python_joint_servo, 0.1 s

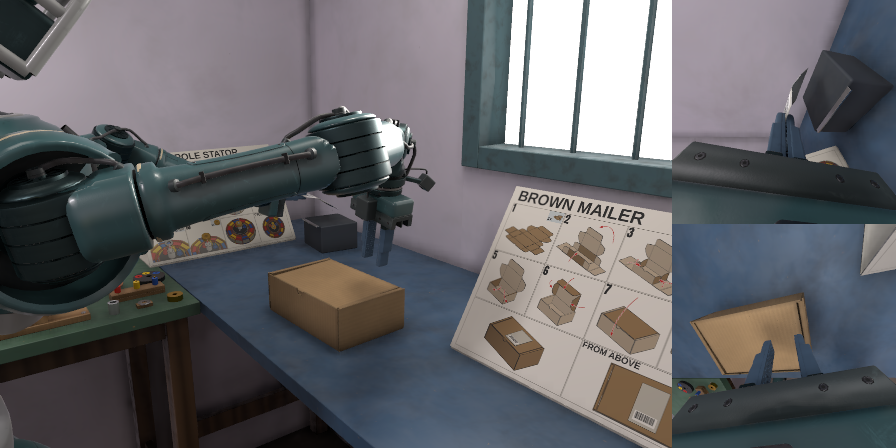R joints 101 22 -104 64 111 -79 42, 583 -116 146, 0 17 -99, -5 -98 -17, 30. L joints 92 37 -124 57 -12 -25 35, 779 376 155, 98 11 -18, -19 5 -98, 0. Torso joints 343. Base. Camera -71 -804 451, 61 75 -25, 77 -64 -2
right.servo_j([1.759, 0.389, -1.811, 1.114, 1.934, -1.387, 0.726])
right.gripper.move(0.030)
left.servo_j([1.611, 0.650, -2.161, 0.999, -0.210, -0.440, 0.613])
left.gripper.move(0.000)
torso.move(0.343)
base.move(0.000, 0.000, 0.000)

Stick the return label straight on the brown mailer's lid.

right.servo_j([1.759, 0.388, -1.811, 1.113, 1.934, -1.387, 0.726])
left.servo_j([1.633, 0.655, -2.169, 1.011, -0.181, -0.436, 0.590])
